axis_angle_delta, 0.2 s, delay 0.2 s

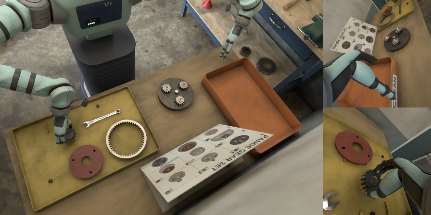R 479 -309 56, 0 0 -100, 76 -64 0, 47, tips 12 10 105, 21 71 105, 5 68 105. L 438 460 178, 0 0 -100, -64 77 0, 81, tips 13 10 103, 18 -89 104, 3 -90 105. Base. Camera 833 -184 890, -32 29 -90, 47 88 12

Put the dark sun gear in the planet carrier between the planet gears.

right position: 2.0 6.2 5.9; rotation: 0.01 -0.01 1.00 7.1; gripper: 3.2; thumb: 0.3 2.8 -0.7; index: -0.3 -1.8 -0.3; middle: 0.0 -1.3 -0.3
left position: -0.1 0.0 0.0; index: 0.0 0.0 0.0
base: 0.0 0.0 0.0
